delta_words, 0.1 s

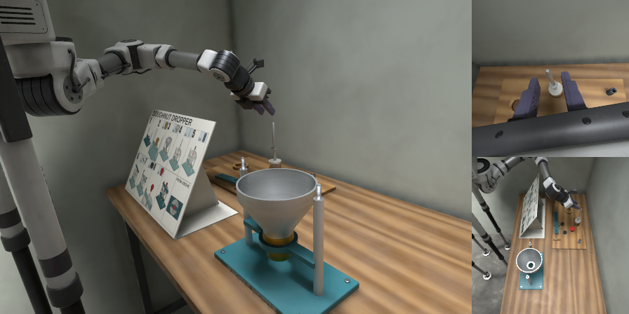R 85 157 943, 52 66 55, 73 -1 -68, 32. Base. Camera 399, -3 31 95, 100 8 0

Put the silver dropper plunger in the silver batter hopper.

R right 8 down 19 away 21 tipaway 0
